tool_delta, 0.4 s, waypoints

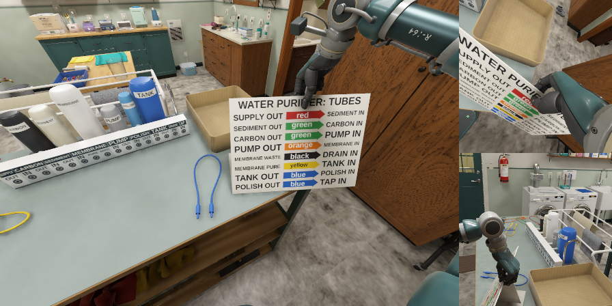R 219 244 447, 5 93 -37, -13 38 92, 0, tips 16 49 121, 23 61 124, 7 60 124, -10 43 55, -22 42 51. Base. Head -6 44. Camera 1350, 0 70 71, 100 0 0

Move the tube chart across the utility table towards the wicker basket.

R500504500502500500500t500514493i498492497m499492496r500500500l500500500 B500500500
